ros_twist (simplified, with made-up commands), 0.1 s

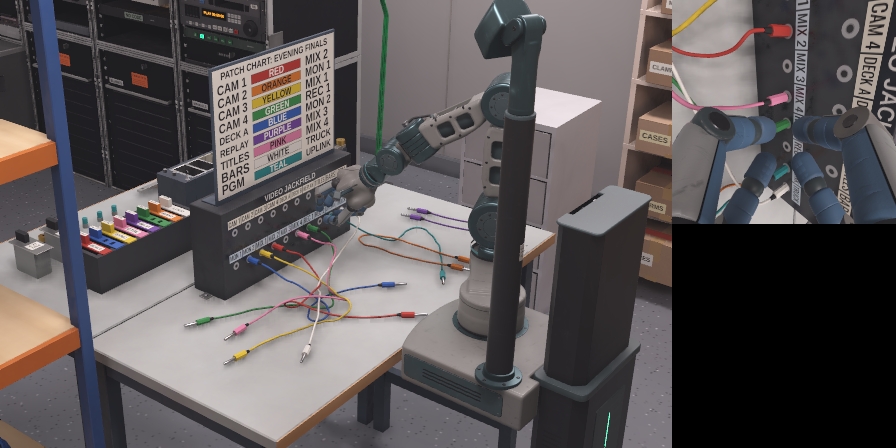R 556 -68 1012, 71 3 -70, 52 -69 50, 26, tips 0 -23 158, 23 0 158, 0 23 158, -23 0 157. Base. Camera -863 1605 2016, 58 -69 -43, -77 -64 0

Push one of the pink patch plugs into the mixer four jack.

twist: {linear: {x: 0.111, y: 0.019, z: -0.092}, angular: {x: 0.00, y: -0.53, z: 0.00}}
gripper: {position: 0.026}
thumb: {thumb_x: 0.000, thumb_y: 0.000, thumb_z: 0.000}
index: {index_x: 0.000, index_y: 0.000, index_z: 0.000}
middle: {middle_x: 0.000, middle_y: 0.000, middle_z: 0.000}
ring: {ring_x: 0.000, ring_y: 0.000, ring_z: 0.000}
cmd_vel: {linear: {x: 0.000, y: 0.000}, angular: {z: 0.00}}
